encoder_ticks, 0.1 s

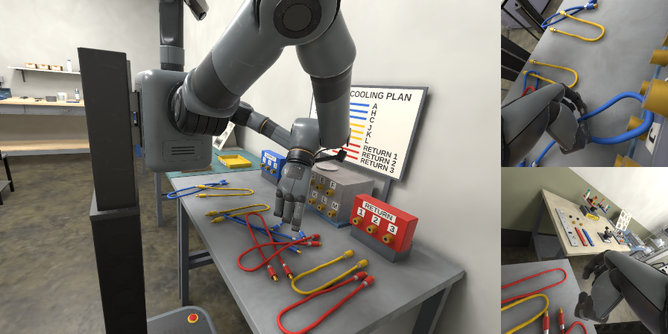R joints -6 127 -13 134 -76 89 -4, 243 -359 996, 0 0 -100, -77 -64 0, 13, tips 17 26 108, 26 67 109, 6 44 75, -13 40 67. L joints 77 19 -90 63 -85 82 26, 502 -47 844, 33 -20 -92, 79 -47 38, 0, tips 17 -35 107, 24 -53 108, 6 -44 66, -13 -41 58. Torso joints 685. Base. Camera -91 -737 1279, 46 83 -30, 88 -46 8
1979,3494,1905,3576,1188,3064,1997,13,17,26,108,26,67,109,6,44,75,-13,40,67,2930,2268,1027,2759,1078,2981,2348,0,17,-35,107,24,-53,108,6,-44,66,-13,-41,58,685,0,0,2048

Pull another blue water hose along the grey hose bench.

1979,3494,1905,3576,1188,3064,1997,13,18,26,107,26,67,109,6,43,75,-13,41,67,2923,2278,1030,2773,1094,2999,2383,0,20,-55,96,23,-34,94,6,-45,64,-13,-41,57,685,0,0,2048
